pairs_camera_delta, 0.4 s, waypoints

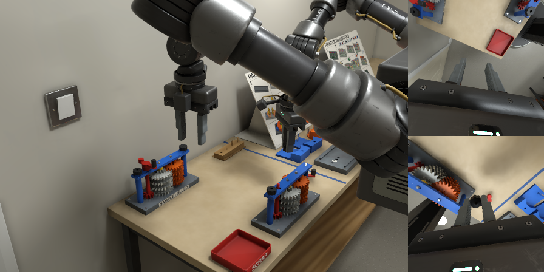R 248 30 1197, 1 90 43, -21 -41 89, 22. L -28 1 915, 1 91 42, 87 20 -45, 41. Base. Camera 1487, -2 -91 -42

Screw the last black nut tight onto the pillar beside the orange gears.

R: position x=+15 y=+8 z=-13 rotation rx=-0.8 ry=-30.8 rz=-14.4 grip=-22 | L: position x=+0 y=+0 z=+0 grip=+1
